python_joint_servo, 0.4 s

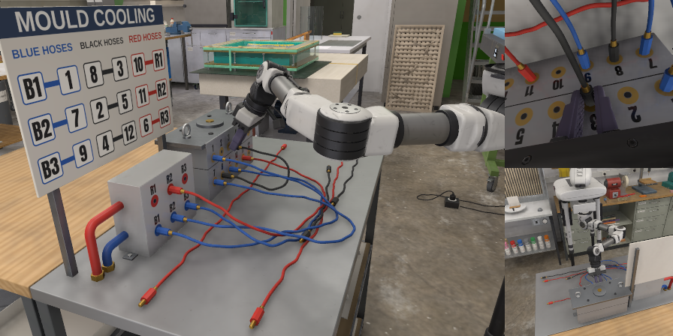R joints -40 91 83 96 -68 -81 -57, 872 -69 122, 48 1 -88, 0 100 1, 15. Torso joints 583. Base. Camera 424 891 489, 35 -85 -38, -93 -38 -2
arm.servo_j([-0.706, 1.592, 1.454, 1.683, -1.183, -1.408, -0.988])
arm.gripper.move(0.015)
torso.move(0.583)
base.move(0.000, 0.000, 0.000)

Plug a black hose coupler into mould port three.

arm.servo_j([-0.683, 1.585, 1.457, 1.629, -1.170, -1.388, -0.958])
arm.gripper.move(0.000)
